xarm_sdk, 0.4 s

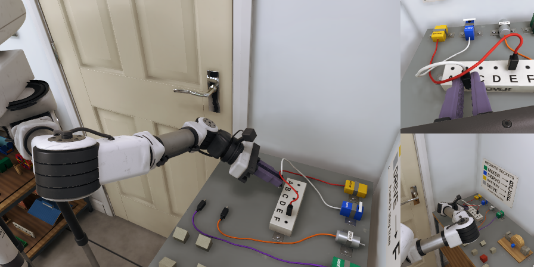R 833 -116 61, 80 -34 -50, -36 -93 6, 12. Base. Camera 623 -641 608, 4 81 -59, 99 -9 -6
arm.set_servo_cartesian([833.0, -115.9, 61.5, 173.0, -59.9, -15.3])
arm.set_gripper_position(91)
base.move(0.0, 0.0, 0.0)

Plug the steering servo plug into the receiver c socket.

arm.set_servo_cartesian([839.8, -134.8, 66.8, 179.6, -60.5, -30.4])
arm.set_gripper_position(0)
base.move(0.1, -0.1, 0.0)
